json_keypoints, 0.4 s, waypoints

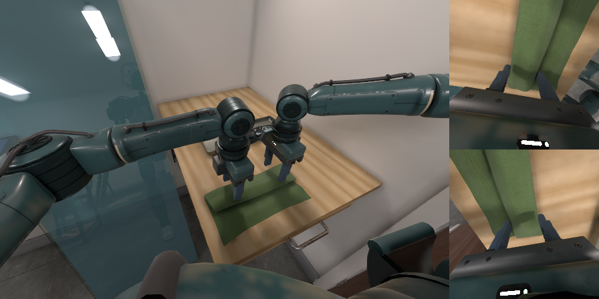R 396 -255 869, -1 -1 -100, 99 15 -1, 57. L 376 -119 868, -1 0 -100, -99 -14 1, 55. Base. Head -16 42. Camera 110 -23 1251, 72 -20 -67, -27 -96 0
{"right": {"points": [397.1, -254.2, 989.2, 358.2, -261.1, 869.5, 434.2, -249.4, 868.8]}, "left": {"points": [376.9, -118.9, 987.7, 338.5, -124.5, 868.1, 413.2, -114.0, 867.4]}, "base": [0.0, 0.0, 0.000], "head": [-0.278, 0.731]}

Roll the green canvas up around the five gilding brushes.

{"right": {"points": [389.4, -253.8, 988.6, 339.8, -262.5, 869.0, 437.4, -247.4, 868.2]}, "left": {"points": [369.2, -118.8, 987.6, 321.2, -125.6, 868.0, 415.2, -112.3, 867.3]}}
